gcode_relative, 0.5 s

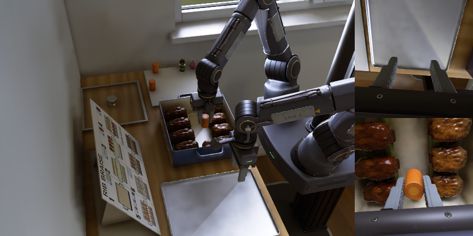R 409 -74 989, 0 0 -100, -100 1 0, 28. L 392 228 1053, 0 0 -100, -1 -100 0, 53. Base. Camera 729 889 1946, -16 -71 -68, -98 22 0

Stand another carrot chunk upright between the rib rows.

T1 G91 G1 X0.2 Y0.6 Z-77.9 A0.0 B0.0 C0.0 S23.4
